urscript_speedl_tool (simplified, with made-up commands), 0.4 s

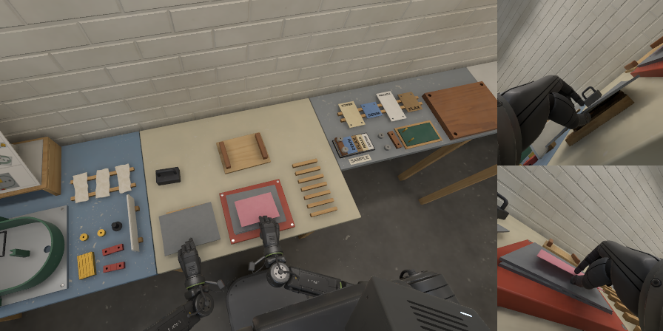R 92 963 207, -18 73 66, -3 -67 74, 1, tips 12 29 106, 13 48 106, 5 37 59, -8 35 52, -18 34 46. L -152 966 124, -23 65 73, 19 76 -62, 8, tips 13 -25 104, 13 -54 105, 6 -36 62, -8 -34 55, -17 -33 50. Base. Camera 1830, 4 91 41, 100 -5 0

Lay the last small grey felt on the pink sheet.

right: speedl(in_tool([0.001, -0.007, -0.010, 0.30, -0.05, -0.01]), a=5)
right: rq_move(211)
right: set_thumb([0.000, -0.004, 0.000])
right: set_index([0.000, 0.004, -0.001])
right: set_middle([0.000, 0.000, 0.000])
right: set_ring([0.000, -0.001, 0.005])
right: set_little([0.001, -0.002, 0.003])
left: speedl(in_tool([0.000, -0.001, -0.005, 0.00, 0.00, 0.00]), a=5)
left: rq_move(255)
left: set_thumb([0.000, -0.010, 0.000])
left: set_index([0.001, 0.015, 0.000])
left: set_middle([0.000, 0.000, 0.000])
left: set_ring([0.000, 0.000, 0.000])
left: set_little([0.000, 0.000, 0.000])
set_base([0.000, 0.000, 0.000])
